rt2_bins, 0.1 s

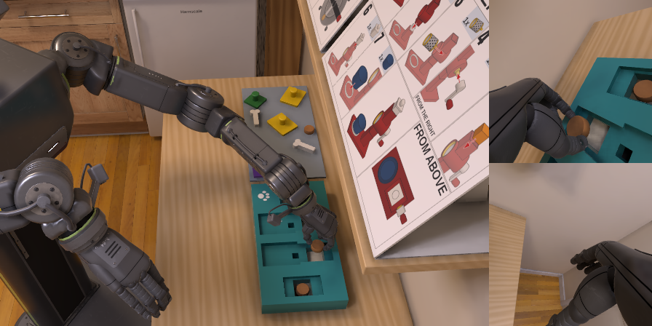R 545 -166 414, 0 0 -100, 100 0 0, 81, tips 13 -10 103, 18 89 104, 3 90 105, -11 90 102, -24 88 86. L 692 234 76, 0 0 -100, -100 -9 0, 15, tips 12 -20 104, 12 -58 106, 6 -36 61, -8 -34 55, -18 -33 49. Base. Camera 857 -400 1093, -32 57 -76, 87 49 0

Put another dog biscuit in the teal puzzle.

0 128 128 128 128 128 128 0 128 128 128 128 128 128 128 128 128 128 128 128 128 128 128 128 128 128 128 128 128 214 128 128 128 128 128 128 128 128 128 128 128 128 128 128 128 128 128 128
